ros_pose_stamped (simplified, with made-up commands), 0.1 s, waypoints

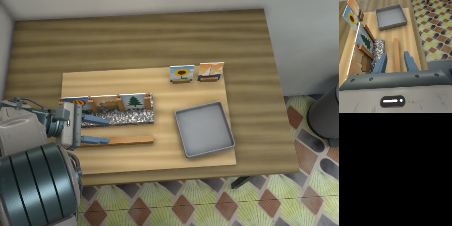R 521 -1 114, 1 -79 -61, -100 -1 0, 42. Base. Camera 257 -158 893, 37 -2 -93, -6 -100 0
pose: {position: {x: 0.5212, y: -0.0006, z: 0.1143}, orientation: {x: 0.637, y: -0.632, z: 0.315, w: 0.310}}
gripper: {position: 0.0420}
base: {forward: 0.0000, left: 0.0000, turn_left: 0.000}

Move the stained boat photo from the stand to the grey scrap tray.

pose: {position: {x: 0.5457, y: -0.0013, z: 0.1584}, orientation: {x: 0.635, y: -0.634, z: 0.314, w: 0.311}}
base: {forward: 0.0003, left: 0.0000, turn_left: 0.000}
